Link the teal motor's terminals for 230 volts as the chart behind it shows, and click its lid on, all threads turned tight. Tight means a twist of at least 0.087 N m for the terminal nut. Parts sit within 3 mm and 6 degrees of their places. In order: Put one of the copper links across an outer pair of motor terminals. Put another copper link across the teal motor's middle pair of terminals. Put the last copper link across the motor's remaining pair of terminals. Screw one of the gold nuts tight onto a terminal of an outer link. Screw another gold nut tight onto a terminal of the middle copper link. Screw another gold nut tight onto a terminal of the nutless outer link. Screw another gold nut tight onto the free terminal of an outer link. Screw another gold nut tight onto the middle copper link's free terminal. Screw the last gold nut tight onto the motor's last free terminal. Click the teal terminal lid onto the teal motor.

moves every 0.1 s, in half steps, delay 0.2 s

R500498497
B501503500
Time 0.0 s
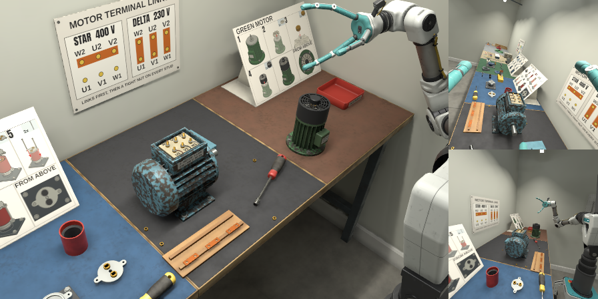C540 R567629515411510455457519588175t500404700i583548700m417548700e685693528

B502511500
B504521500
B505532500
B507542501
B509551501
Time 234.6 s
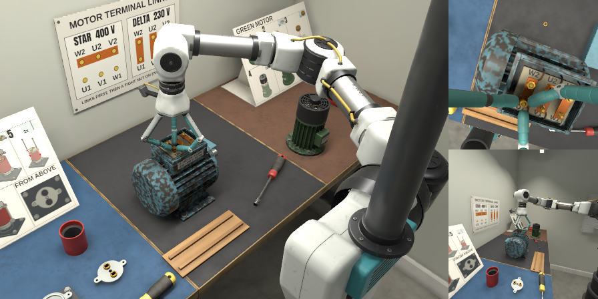C540 R477690469500600500568500573014t500487667i511507668m488507668e564626484

R500498497500354500500
R500498497500354500500
R499498496500356500500
R499498496500356500500
R499500496500354500500
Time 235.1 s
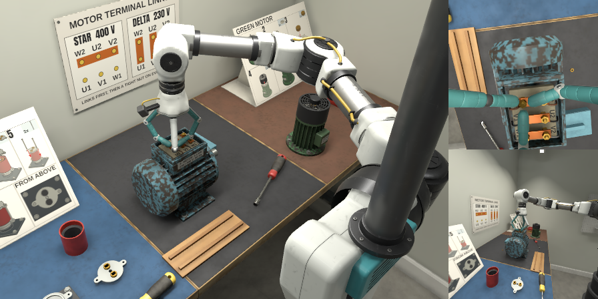C540 R477690470500600500466500594014t500487667i511507668m488507668e564626484

R499502496500360500500t500503500i498498500m502499500
R499500496500396500500t500505500i496497500m504497500
R500500497500440500500t500505500i496497500m504497500
R500498497501474499500t500499500i496498500m504497500
Rt500498500i496498500m501500500
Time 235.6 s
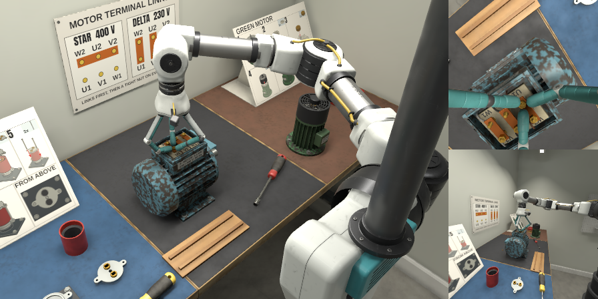C540 R477691469500600500403500526007t500490668i509505668m491505668e564628484

Rt500501499i499500499m501500499
Rt500506498i495498497m505498497
hold
R500498497500508500500t500504498i495497497m506496496
R499500499500548500500t500504498i494496496m507496496
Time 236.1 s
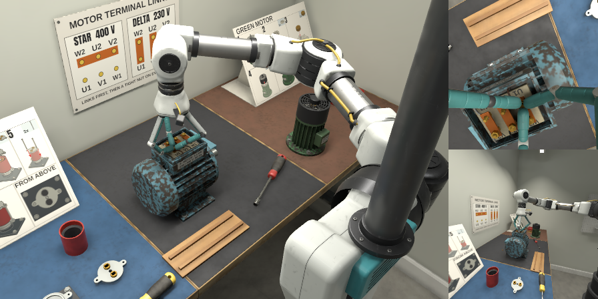C540 R477691469500600500402500519004t500492666i507504667m492505668e563628484

R499500499500592500500t500505498
R500500497501624501500t500506497i493495495m508495495e504498501
R501500499501634501500i492495495m509495495
R501498499501638501500t500507497i492494495m510495494
R501498496500638500500t500507496i491494494m511494493
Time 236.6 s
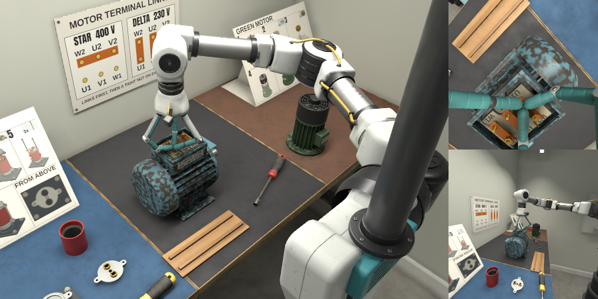C540 R477691469500600500425500567004t500492666i506504667m492505668e564627484

R501498496500638500500i491493494m512494493
R501500496500638500500t500508495i490492493m512493492e507496501
R501498496501640501500
R501498496501640501500t500509495i488491492m514493492
R501498493501638501500t500510494i488491491m515492491
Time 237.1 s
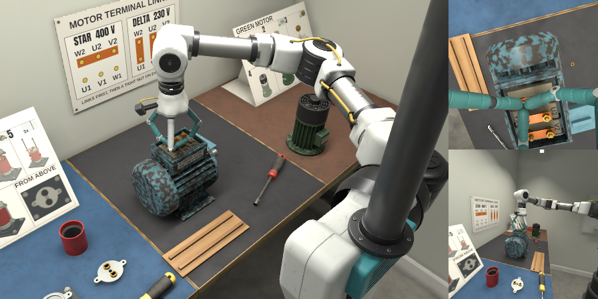C540 R477691470500600500520500598004t500493666i506505667m492505667e564626484

R501498493500638500500
R500498494500638500500t500511494i486490490m516492490
R499498493500640500500
R499498493501640501500t500512493i485489489m517491489
R499498493501638501500t500512492i484488488m518490488e503492500
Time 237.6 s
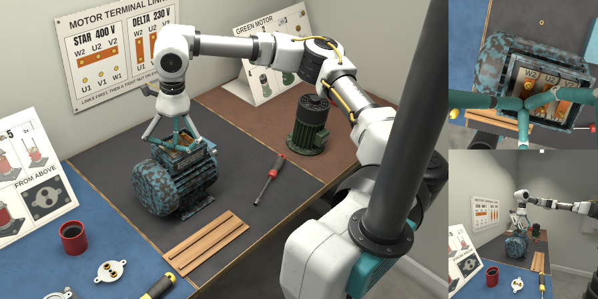C540 R477691470500600500595500532004t500493666i506505667m492505667e564626484

R499498493500638500500
R497498492500638500500t500514491i483488487m519490487
R496498493500640500500i482487486m520490486
R496498493500632500500
R496498493500592500500t500515490i481486485m521489485
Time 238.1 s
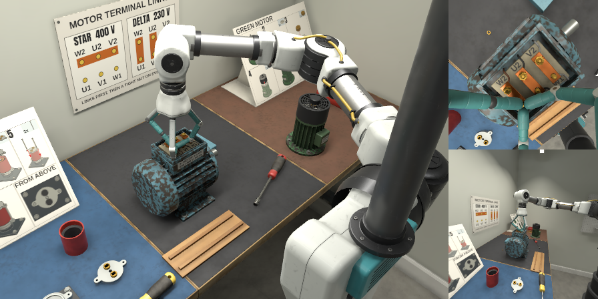C540 R477691470500600500575500434004t500493666i506505667m492505667e565625484

R497498494500548500500
hold
hold
hold
R496498496501522499500
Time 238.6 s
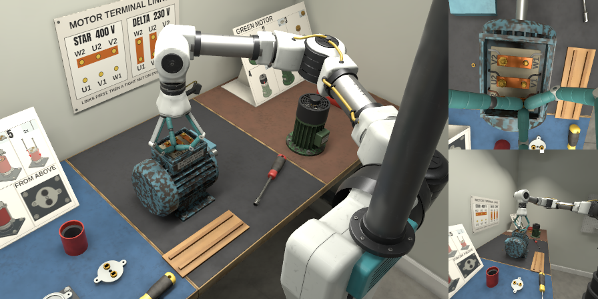C540 R477691469500600500532500405004t500493666i506505667m492505667e564625484

R496498496501544499500
R496498496500562500500
R496498496501568501500
R496498496501568501500
R496498496500566500500
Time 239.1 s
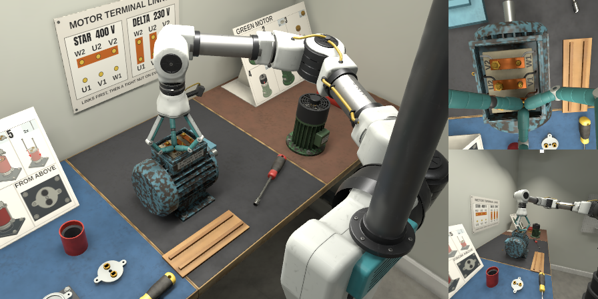C540 R477691469500600500506500400004t500493666i506505667m492505667e564625484

R496498496500552500500
R496498496500538500500
R496498496500526500500
R496498496500522500500m522490485
R496498496500520500500e503494500
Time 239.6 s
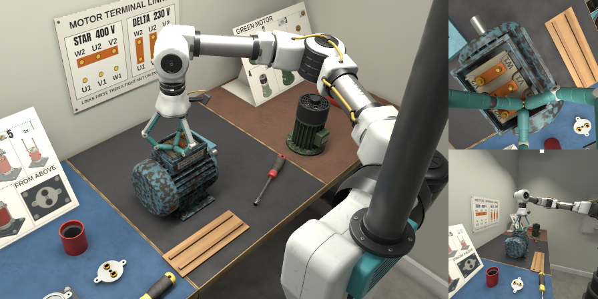C540 R477691469500600500466500406004t500493666i507505667m492505667e564624484

R496498496500520500500
R496498496500520500500
R497498497500520500500
R497498497501520499500
R497498497501518499500
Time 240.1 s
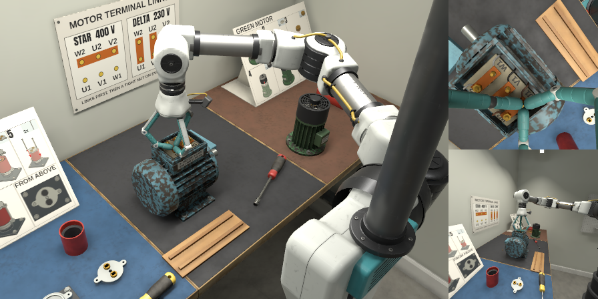C540 R477691469500600500451500413004t500492666i507504667m492505667e564623484

R497498497500516500500
R497498497500512500500
R497498497500508500500
R497498497500506500500
R497498497501506501500
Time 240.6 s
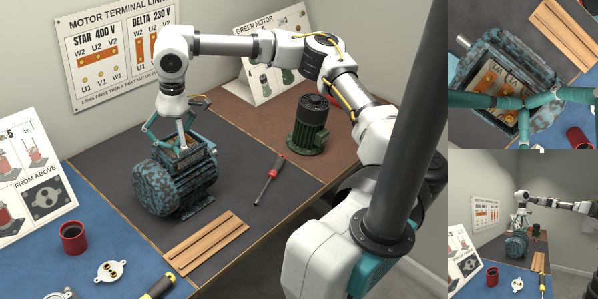C540 R477691469500600500441500419004t500492666i507504667m492505667e564623484

R497498497501506501500
R497498497500506500500
R497498497500506500500
R497498497500506500500
R497498497500508500500
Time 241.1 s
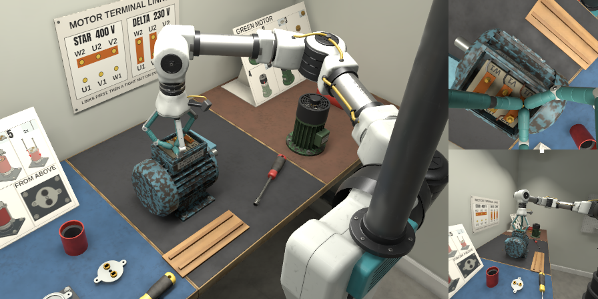C540 R477691469500600500437500422004t500492666i507504667m492505667e564623484

hold
R497498497501506499500
R497498497501506499500
R497498497500508500500
R499498496500508500500
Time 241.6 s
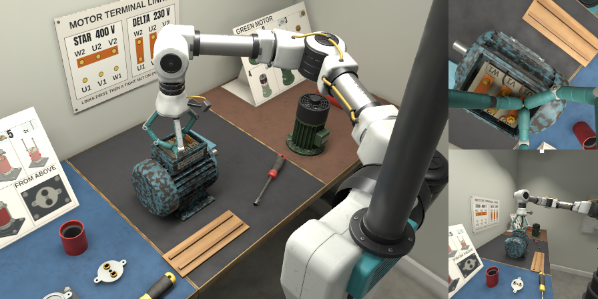C540 R477691469500600500433500425004t500492666i508504667m493505667e564623484

R499498496500506500500
R499498496500506500500
R499498496500508500500
R499498496500512500500
R499498496500516500500
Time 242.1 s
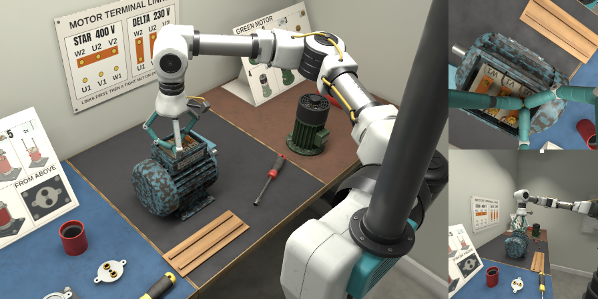C540 R477691469500600500430500429004t500492666i508504667m493506667e564623484

R499498496501520501500i479488485m520489486
R499498496501520501500
hold
R499498496501506499500
Rm517487487
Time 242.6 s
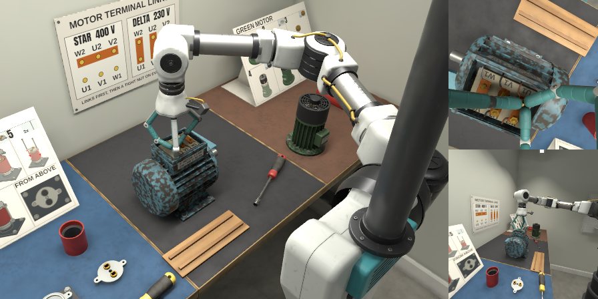C540 R477691469499600500421500439005t500492666i509503667m495507667e564623484

Ri477490484
hold
Rt500513492i482492488m512490491
Rt500504498i493497497m505496498
Rt500499500i500500501m500500501
Rt500499500i501501500m499501500
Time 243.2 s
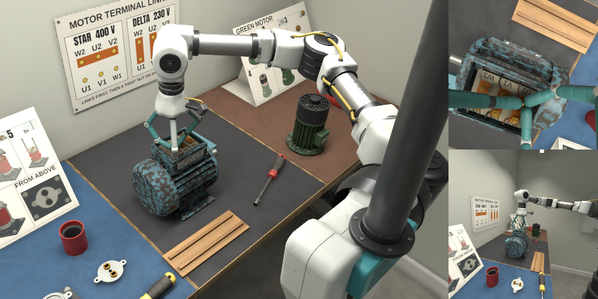C540 R477691469500600500420500439005t500491667i509503668m495507667e564623484

Rt500498500i502502500m498501500
Rt500497500i503502500m497502500
Rt500494500i505503500m494503500
Rt500494501i503503500m494501500
Rt500497501i502503500m495500500
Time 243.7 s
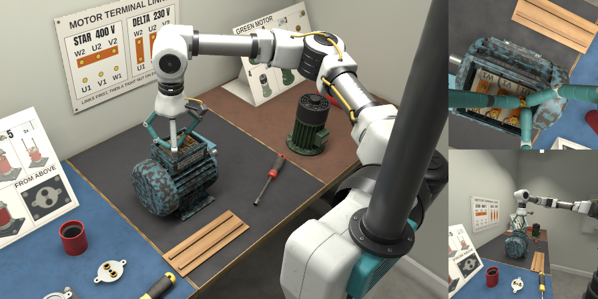C540 R476691469500600500420500439013t500487667i512505668m492509667e564623484

Rm497499500
Rm498499500
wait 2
R501498496500466500500t500501500i498499499m501499500
R501498496500434500500t500505497i493497496m506496497
R500498497500432500500t500505500i495498500m504497500
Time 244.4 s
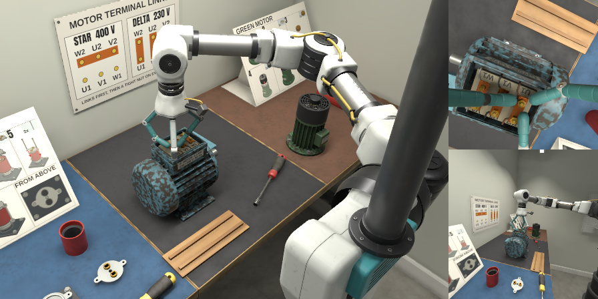C540 R476691469500600500421500439019t500484667i514508668m486508667e564623484

R500498497500456500500t500504501i497498501m504498501
R500498497500480500500t500503502i497498502m503498502
Rt500505500i496498500m504498500
Rt500499500i496498500m505497500
Rt500501499i499499499m501500499
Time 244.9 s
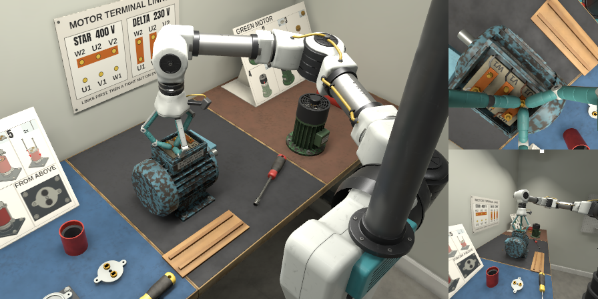C540 R477691469500600500447500415005t500490668i508504668m493504668e564624484

Rt500507496i492495494m508495494
Rt500514492i484492489m515492489
Rt500517489i479488485m520489485
Rm520488485
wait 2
R500500497500506500500
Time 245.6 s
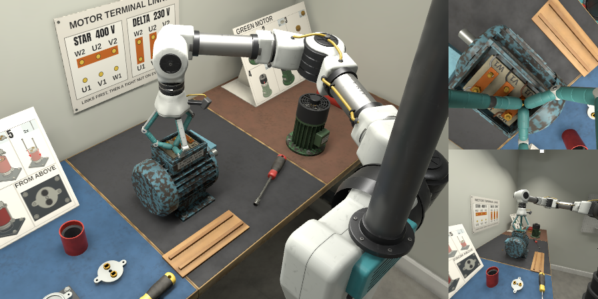C540 R477691469500600500447500415003t500492666i507504667m493504667e564624484

R500500497500514500500
R500500497500520500500
R500500497500522500500
R500500497500522500500
R500500497500520500500
R500500497501516499500
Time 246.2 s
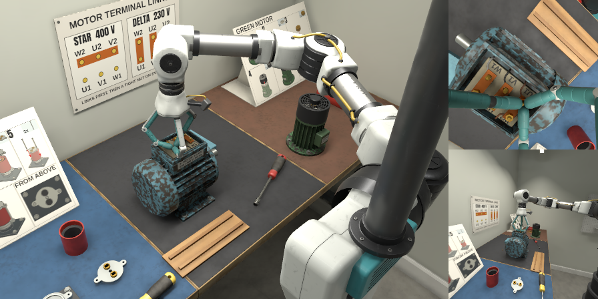C540 R477691469500600500438500421003t500492666i507504667m494504667e564624484

R500500497501512499500
R500500497500510500500
R500500497500508500500
R500500497500508500500
R500500497500508500500
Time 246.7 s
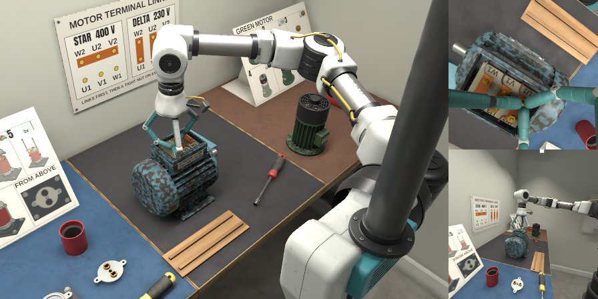C540 R477691469500600500431500428004t500492666i508504667m494504667e564624484

R500500497500508500500
R500500497500508500500
R500500497500508500500
R500498497500498500500
hold
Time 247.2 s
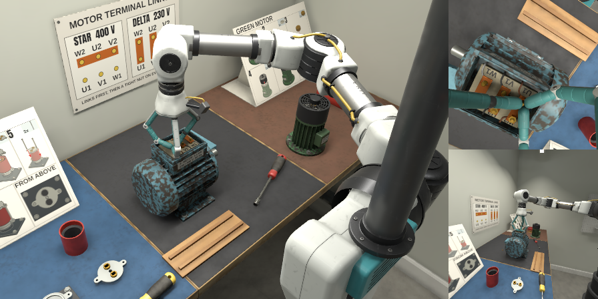C540 R477691469500600500427500431004t500492666i508504667m494504667e564624484

hold
hold
hold
R500500497500508500500
R500500497501516501500
hold
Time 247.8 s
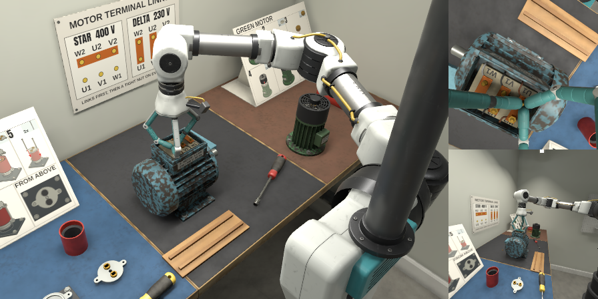C540 R477691469500600500428500430003t500492666i507504667m494504667e564624484

hold
R501500496501504499500
hold
hold
Rt500512492i484491489m515490489
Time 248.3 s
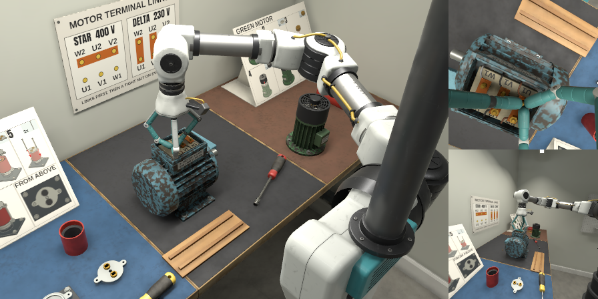C540 R477691469500600500424500435004t500492666i508504667m494504667e564623484

Rt500504498i494497497m506496497
Rt500499500i500500501m500500501
Ri501501500m499501500
Rt500498500i502501500m498501500
Rt500497500i503502500m498501500
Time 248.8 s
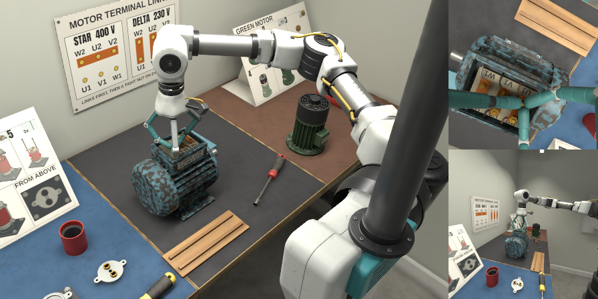C540 R477691469500600500423500436004t500491666i508504668m493505668e564623484

Rt500493500i505503500m493504500
Rt500493501m494503500
Rt500497501i503502500
Rm499500500
hold
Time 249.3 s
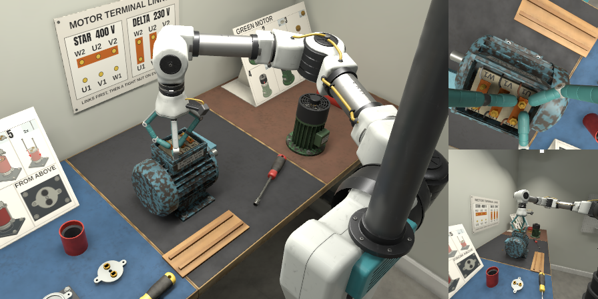C540 R477691469500600500423500436019t500484667i514508668m486508668e564624484

hold
R500484497
R497468500500496500500
R487450510500480500500
R472442526500460500500
R449452548500432500500
R432474568500408500500
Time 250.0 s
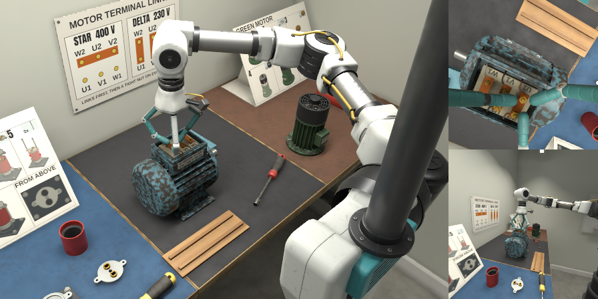C540 R476686471500600500428500431019t500484667i514508668m486508668e562621483

R421506582500394500500
R420532587500388500500
R423558587501386501500
R428580581503390503500
R439604570503398503500
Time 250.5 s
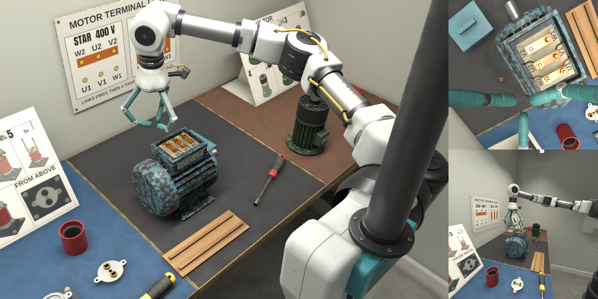C540 R460685487501600499490499401019t500484667i514508668m486508668e546622477

R454624555504410501500
R472638537504426501500
R489644520504442501500
R506640506503464503500
R516628493501482501500
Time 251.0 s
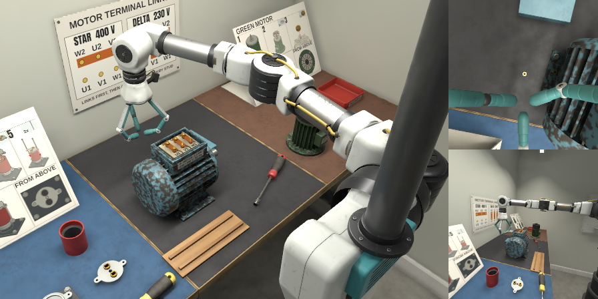C540 R449710500501600499556499417019t500484667i514508668m486508668e533636469

R518598487
R514566486
R510534490
hold
hold
